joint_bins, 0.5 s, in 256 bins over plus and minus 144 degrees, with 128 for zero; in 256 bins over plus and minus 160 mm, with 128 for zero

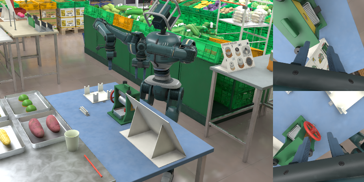R joints 133 46 -124 107 -63 82 108, 426 -222 1162, 0 0 -100, -84 -54 0, 40. L joints 102 19 -86 86 -80 98 -97, 474 40 1156, 1 -1 -100, -26 96 -1, 40. Torso joints 479. Base. Camera 2138 851 1861, -82 -41 -40, -46 89 3

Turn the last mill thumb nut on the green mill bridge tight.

128 128 128 128 128 128 128 93 129 130 128 131 129 128 130 93 128 128 128 128
